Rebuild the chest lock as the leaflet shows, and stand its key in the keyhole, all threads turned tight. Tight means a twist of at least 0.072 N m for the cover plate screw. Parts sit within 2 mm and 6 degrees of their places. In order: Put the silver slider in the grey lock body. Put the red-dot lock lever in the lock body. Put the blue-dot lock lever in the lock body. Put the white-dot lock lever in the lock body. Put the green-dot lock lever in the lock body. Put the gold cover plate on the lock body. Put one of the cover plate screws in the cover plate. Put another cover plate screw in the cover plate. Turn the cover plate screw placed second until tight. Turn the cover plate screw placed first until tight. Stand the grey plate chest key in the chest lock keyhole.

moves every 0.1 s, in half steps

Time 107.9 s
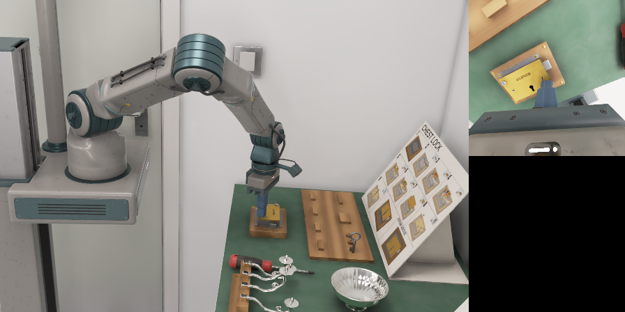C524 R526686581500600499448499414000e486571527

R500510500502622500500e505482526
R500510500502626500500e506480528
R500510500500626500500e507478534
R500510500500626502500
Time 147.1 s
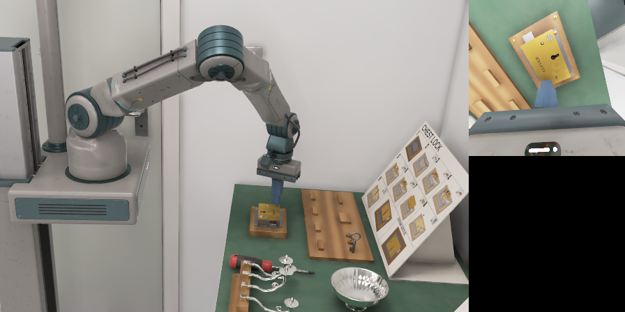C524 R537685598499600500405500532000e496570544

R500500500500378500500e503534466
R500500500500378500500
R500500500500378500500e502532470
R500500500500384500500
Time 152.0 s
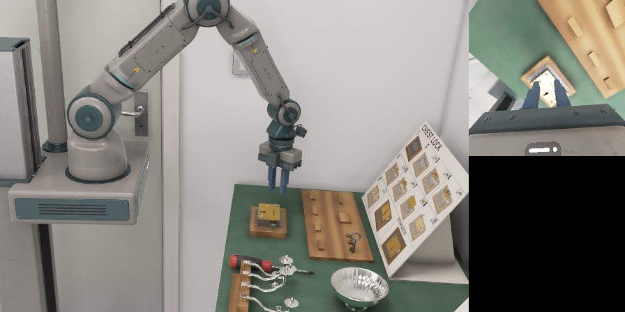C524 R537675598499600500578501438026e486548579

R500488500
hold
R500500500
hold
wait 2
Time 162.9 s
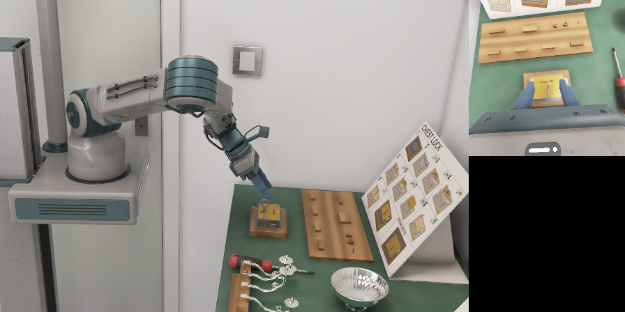C524 R530673589559581496493500400046e481577517

R523424497500500500504e461440502
R523446499
R514466501
R508484500
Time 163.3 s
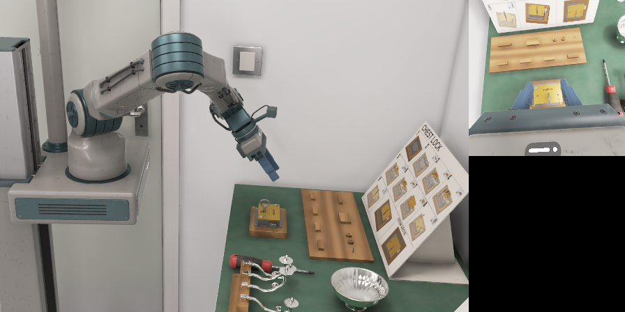C524 R534658588559581496493500400050e475568518

hold
hold
hold
hold
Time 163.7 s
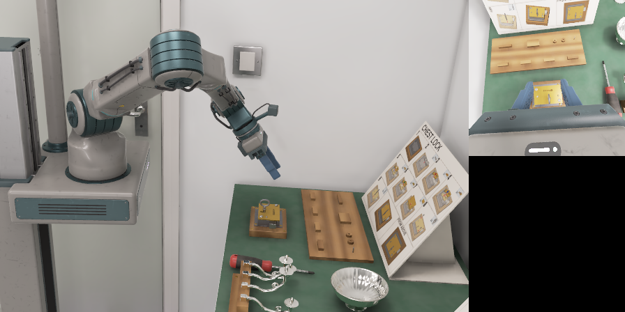C524 R535658588559581496493500400050e475567518

hold
hold
hold
hold
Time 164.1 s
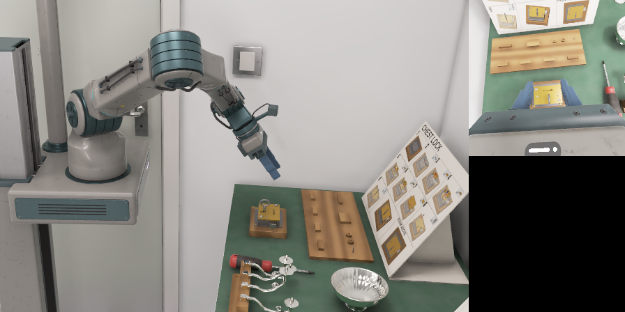C524 R535658588559581496493500400050e475567518

hold
hold
hold
hold
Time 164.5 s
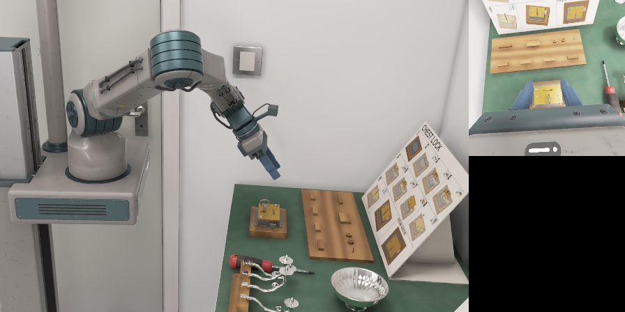C524 R535658588559581496493500400050e475567518

done
